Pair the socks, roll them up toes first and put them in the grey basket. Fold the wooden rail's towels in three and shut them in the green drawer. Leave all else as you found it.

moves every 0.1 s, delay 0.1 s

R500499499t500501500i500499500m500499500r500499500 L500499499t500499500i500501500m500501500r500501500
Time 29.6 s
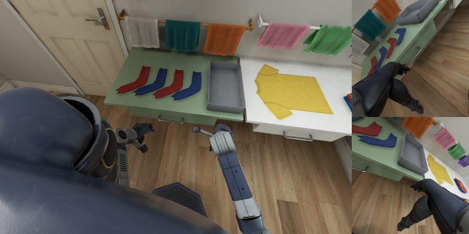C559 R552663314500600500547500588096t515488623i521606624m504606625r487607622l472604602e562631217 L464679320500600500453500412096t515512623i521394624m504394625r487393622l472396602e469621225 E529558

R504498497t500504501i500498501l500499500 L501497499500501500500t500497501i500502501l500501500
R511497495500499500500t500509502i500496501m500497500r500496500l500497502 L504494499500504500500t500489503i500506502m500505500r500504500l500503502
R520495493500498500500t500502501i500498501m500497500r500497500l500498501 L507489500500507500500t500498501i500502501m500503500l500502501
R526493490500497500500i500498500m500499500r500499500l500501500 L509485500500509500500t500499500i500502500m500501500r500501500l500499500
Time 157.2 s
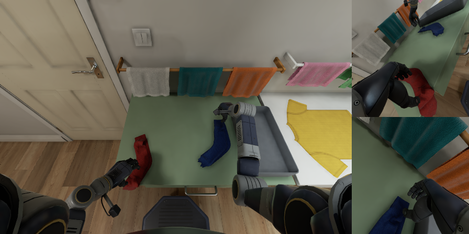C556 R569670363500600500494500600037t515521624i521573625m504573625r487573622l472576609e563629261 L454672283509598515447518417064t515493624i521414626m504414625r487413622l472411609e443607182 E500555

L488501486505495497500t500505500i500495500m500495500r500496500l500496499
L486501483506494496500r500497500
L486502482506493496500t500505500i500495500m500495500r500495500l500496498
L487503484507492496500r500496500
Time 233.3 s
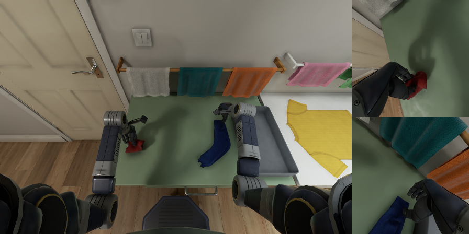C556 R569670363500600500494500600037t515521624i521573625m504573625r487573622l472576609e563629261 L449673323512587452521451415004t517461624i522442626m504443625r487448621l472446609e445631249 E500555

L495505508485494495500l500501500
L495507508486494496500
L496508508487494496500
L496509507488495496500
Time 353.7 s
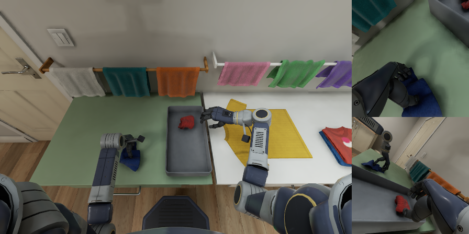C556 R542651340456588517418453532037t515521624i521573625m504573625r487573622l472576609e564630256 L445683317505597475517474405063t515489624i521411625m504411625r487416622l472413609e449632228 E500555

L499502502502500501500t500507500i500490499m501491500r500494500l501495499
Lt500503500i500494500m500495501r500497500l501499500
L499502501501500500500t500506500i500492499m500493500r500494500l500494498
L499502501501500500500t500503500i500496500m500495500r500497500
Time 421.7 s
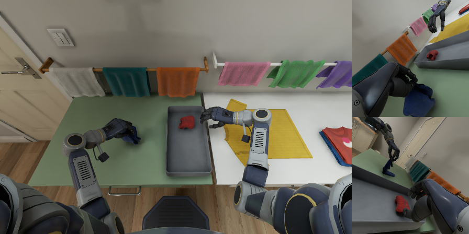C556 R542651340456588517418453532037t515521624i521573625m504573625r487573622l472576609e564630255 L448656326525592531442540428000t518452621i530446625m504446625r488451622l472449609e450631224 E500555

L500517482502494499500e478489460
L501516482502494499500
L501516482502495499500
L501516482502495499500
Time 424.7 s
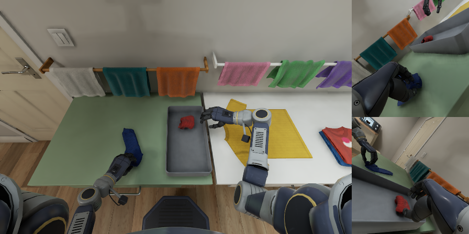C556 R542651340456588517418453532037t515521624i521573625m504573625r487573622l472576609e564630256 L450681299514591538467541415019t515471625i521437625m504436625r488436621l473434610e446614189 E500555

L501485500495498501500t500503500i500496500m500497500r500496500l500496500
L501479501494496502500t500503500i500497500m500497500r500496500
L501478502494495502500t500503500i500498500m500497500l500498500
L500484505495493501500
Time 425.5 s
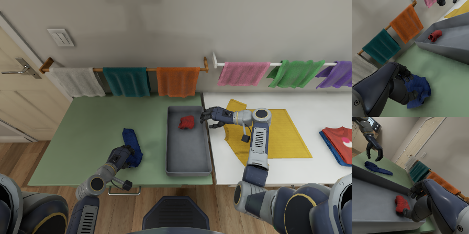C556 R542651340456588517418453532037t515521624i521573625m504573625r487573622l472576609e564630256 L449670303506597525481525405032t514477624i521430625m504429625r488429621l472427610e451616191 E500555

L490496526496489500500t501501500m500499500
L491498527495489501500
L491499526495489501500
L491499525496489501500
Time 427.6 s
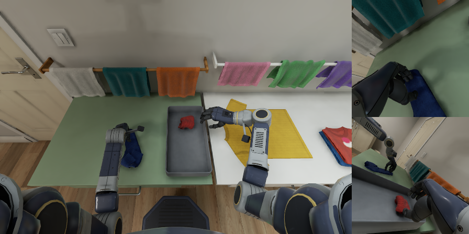C556 R542651340456588517418453532037t515521624i521573625m504573625r487573622l472576609e564630255 L437682337500600500537500407034t515478624i521429625m504428625r487428621l472427610e452632234 E500555

L500503499
L500504499
L499503499
L499503499
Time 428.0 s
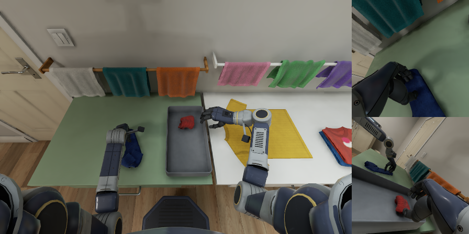C556 R542651340456588517418453532037t515521624i521573625m504573625r487573622l472576609e564630255 L437684337500600500537500407034t515478624i521429625m504428625r487428621l472427610e452632234 E500555

L500503499
L500502499
hold
L500500499
hold
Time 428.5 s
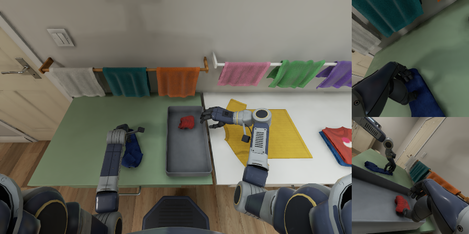C556 R542651340456588517418453532037t515521624i521573625m504573625r487573622l472576609e564630255 L437685337500600500537500407034t515478624i521429625m504428625r487428621l472427610e452632234 E500555

hold
L500501499
L500503499t499500500i500499500
L500504499
L500504499
hold
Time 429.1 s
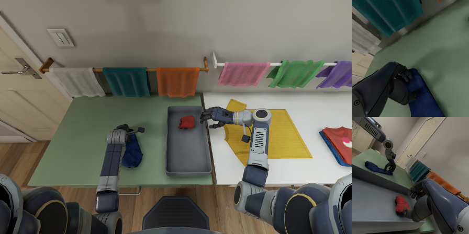C556 R542651340456588517418453532037t515521624i521573625m504573625r487573622l472576609e564630256 L436685338500600500537500407034t515478624i521429625m504429625r487428621l472427610e452632235 E500555

hold
Li500499501
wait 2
Lt501499501
Lt501499500i500501500r500503500l500502500
Lt501493499i500504499m500501500r500507500l500506500
Lt501486497i500508498m500503499l500506500
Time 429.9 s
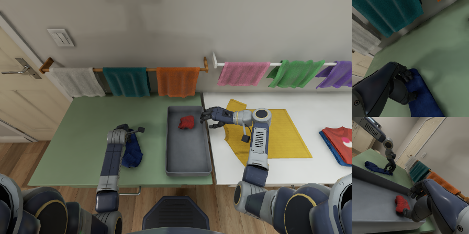C556 R542651340456588517418453532037t515521624i521573625m504573625r487573622l472576609e564630256 L436685338500600500537500407034t515478625i521430626m504429625r488430621l472428610e452632235 E500555

Lt502478494i500512497m500506499
Lt502476492i500513496m500507498r500502500l500502500
Lt502482493i500511497m500506499r500502500l500503500
Lt501490496m500505499r500504500l500504500
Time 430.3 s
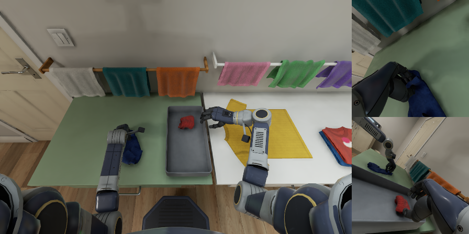C556 R542651340456588517418453532037t515521624i521573625m504573625r487573622l472576609e564630255 L437686338500600500537500407006t516459620i521440623m504435623r488435621l472433610e452632235 E500555

L500503498t501494498i499507499m500503500
Lt500496500i499506499m500502501r500503500l500503500
Lt500503502i500502500m500499501r500503500l500503500
Lt500504502i500501500m500499501r500503500l500503500
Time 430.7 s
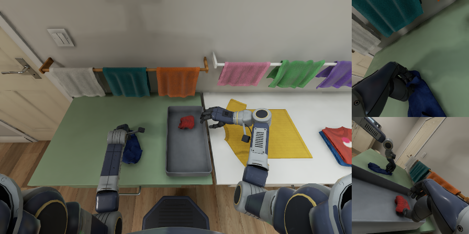C556 R542651340456588517418453532037t515521624i521573625m504573625r487573622l472576609e564630256 L436686338500600501537501407003t516458621i521441624m504439623r488440622l472438610e452632235 E500555

Li500502500m500500501r500503500l500503500
L500504497t500501500
Lt500494498i500505499m500502500
L500504497t501487495i499508497m500503499
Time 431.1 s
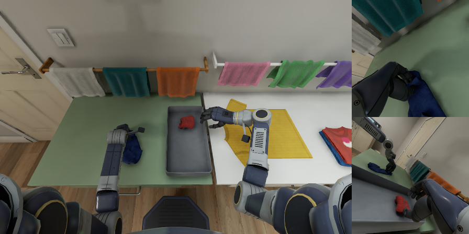C556 R542651340456588517418453532037t515521624i521573625m504573625r487573622l472576609e564630256 L436686338500600501537501407004t516460621i521443624m504440624r488443622l472441610e452632235 E500555

Lt502483493i499511497m500505499
Lt502483493i499511496r500501500
Lt502482493i500512496l500501500
Lt502481492i500513496m501505499r500502500l500502500
Lr500502500
Lt502481491i499514495m500506498r500502500l501502500
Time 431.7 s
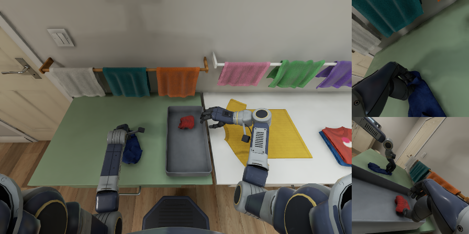C556 R542651340456588517418453532037t515521624i521573625m504573625r487573622l472576609e564630256 L436685338500600501537501407001t516459622i521443625m505442624r488445622l472443610e452632235 E500555

L501504498t502480491i499515495r500502500l501502500
Lm500506498
L500503497t502479491
Li498515494m501506498r500502500l500502500
Lt502478491
Lt502478490i498516493m500507497
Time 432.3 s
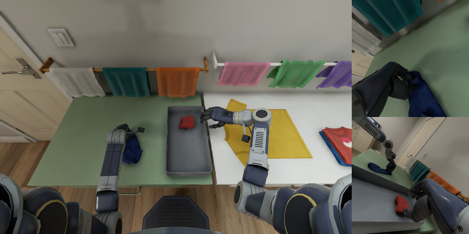C556 R542651340456588517418453532037t515521624i521573625m504573625r487573622l472576609e564630256 L436685338500600501537501407000t516459622i521443626m504443624r487447622l473446610e452632235 E500555

L500504498r500501500
Lt502478490i499517493r500501500l500501500
L500503498
L500499498
L500494498500500501500
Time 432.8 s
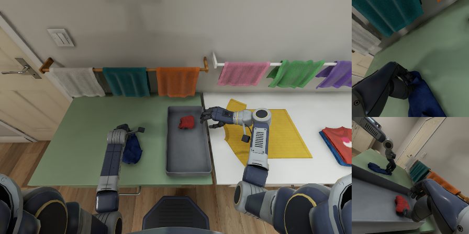C556 R542651340456588517418453532037t515521624i521573625m504573625r487573622l472576609e564630256 L437685338500600500537500407000t516458622i521443626m504444624r487449622l473447610e452632235 E500555

L500487498502500501500
L500481498503500501500
L500477498504501501500
L501476498504502502500
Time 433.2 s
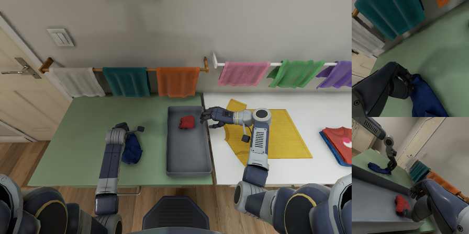C556 R542651340456588517418453532037t515521624i521573625m504573625r487573622l472576609e564630255 L437679337499600504537504407000t516458622i521442626m504444624r487449622l473447610e452632233 E500555

L501476498505502502500
L501476498505502502500
L500476497505502502500
L501476497505502501500
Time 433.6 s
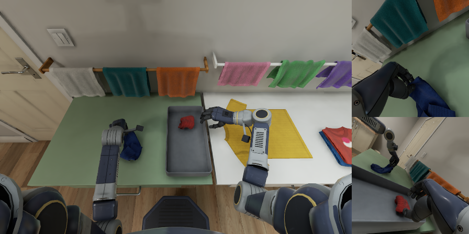C556 R542651340456588517418453532037t515521624i521573625m504573625r487573622l472576609e564630255 L437668337495599511534512407000t516458622i521442626m504444624r487449622l473447610e453632230 E500555

L501476498505502501500
L501476498505502502500
L501476498505503502500
L501476499504504501500
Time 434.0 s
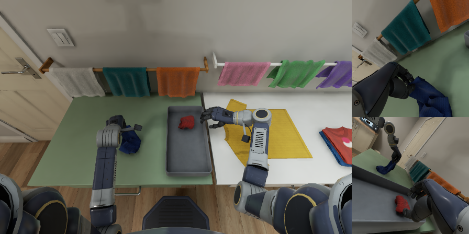C556 R542651340456588517418453532037t515521624i521573625m504573625r487573622l472576609e564630255 L437658337494598519531520407000t516458622i521442626m504444624r487449622l473447610e454632227 E500555

L500476500504505500500
L500475502504505501500
L500475502504505501500
L500475503504505500500
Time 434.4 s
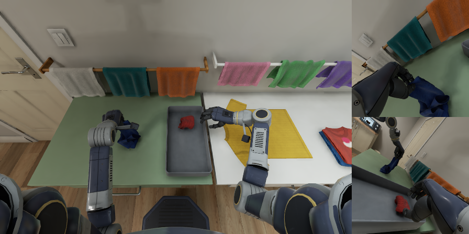C556 R542651340456588517418453532037t515521624i521573625m504573625r487573622l472576609e564630255 L438646338494596526522527406000t516457622i521442626m504444624r487449622l473447610e454632228 E500555

L500475504504504500500
L501476504504504501500
L500476505504505501500
L500478505503505501500
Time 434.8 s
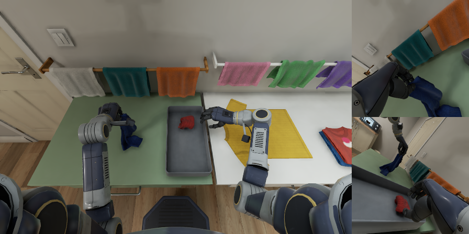C556 R542651340456588517418453532037t515521624i521573625m504573625r487573622l472576609e564630255 L438636340495595531517532407000t517457622i521442626m504444624r487449622l473447610e453632231 E500555

L500478506504505501500
L500480507504505500500
L500481508503505500500
L500482509502505500500
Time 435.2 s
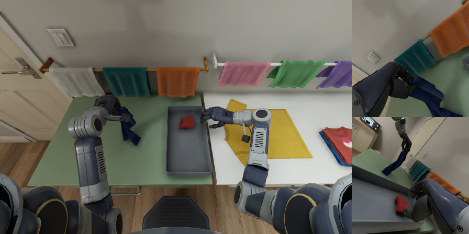C556 R542651340456588517418453532037t515521624i521573625m504573625r487573622l472576609e564630255 L438626344497593537508537407000t517457622i521442626m504444624r487449622l473447610e452632239 E500555

L499482512502505500500
L499483515502505500500
L499484517502505500500
L499485518502505500500
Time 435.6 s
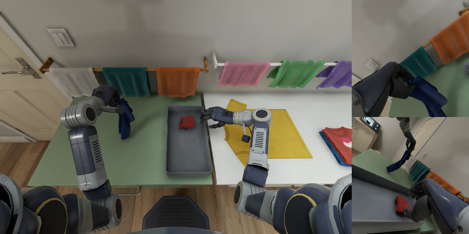C556 R542651340456588517418453532037t515521624i521573625m504573625r487573622l472576609e564630255 L438619350499592539502539408000t517457622i521442626m504444624r487449622l473447610e450632246 E500555

L499486519501505500500
L500488518501504500500
L500490514502503500500r500501500
L500493510502503500500
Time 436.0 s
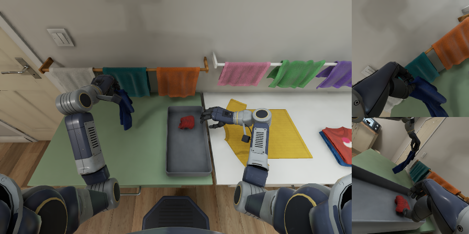C556 R542651340456588517418453532037t515521624i521573625m504573625r487573622l472576609e564630255 L438613359502591541495541409000t517457622i521442626m504444624r487449622l473447610e446629258 E500555

L499496504
Lt501479490
L500499499
hold
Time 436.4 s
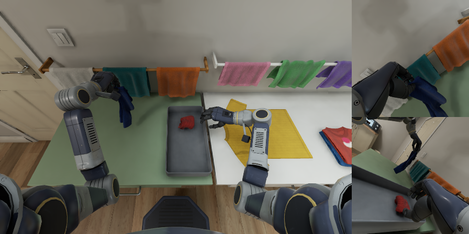C556 R542651340456588517418453532037t515521624i521573625m504573625r487573622l472576609e564630255 L437613360503591542494542409000t517457622i521442626m504444624r487450622l473447610e445629260 E500555

hold
Li498519493
hold
Lm501507498
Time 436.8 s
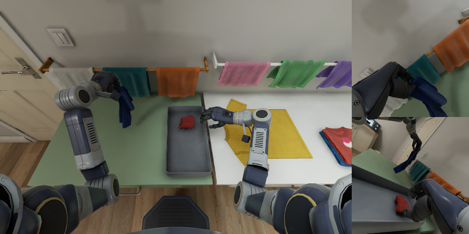C556 R542651340456588517418453532037t515521624i521573625m504573625r487573622l472576609e564630255 L437613361503591542494542409000t517457622i520442626m504444624r487450622l473447610e445629260 E500555

Lt502478490l500501500
hold
Li501520492m500507497r500501500
Lt502477489l500501500
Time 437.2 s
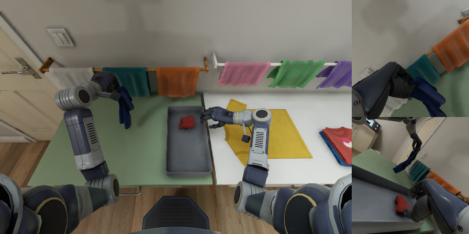C556 R542651340456588517418453532037t515521624i521573625m504573625r487573622l472576609e564630255 L437613361503591542494542409000t516457623i519442627m504445625r487450622l472448610e445629260 E500555

hold
Lm501507497r500501500
Lt501477489i498521492
hold
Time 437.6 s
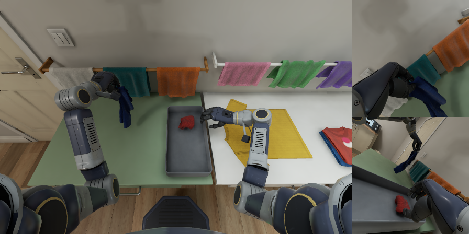C556 R542651340456588517418453532037t515521624i521573625m504573625r487573622l472576609e564630255 L437613361503591542494542409000t518457623i521442627m504446625r487451622l472449610e445629260 E500555

Ll500501500
hold
Lm501507497
hold
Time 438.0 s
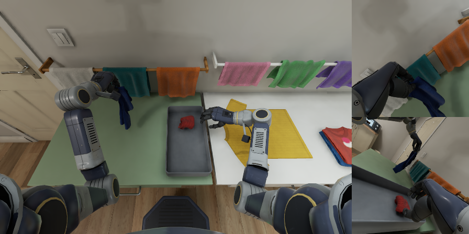C556 R542651340456588517418453532037t515521624i521573625m504573625r487573622l472576609e564630255 L437613361503591542494542409000t517457623i520442627m504447625r487452622l472450610e445629260 E500555

hold
Li499521491r500501500
hold
hold
